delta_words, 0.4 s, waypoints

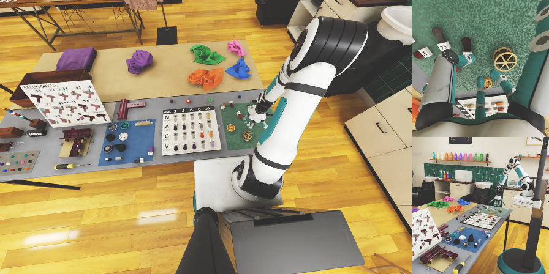R 309 794 480, 1 100 5, -89 3 -45, 42, tips 0 -30 147, 111 -36 130, 16 23 146, -17 23 147, -112 -36 130. Base. Camera 1688, 0 90 43, 100 0 0

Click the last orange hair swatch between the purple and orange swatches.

R left 2 tipaway 0 close 1i501500499m500500500r500500500l500500500 B502485506
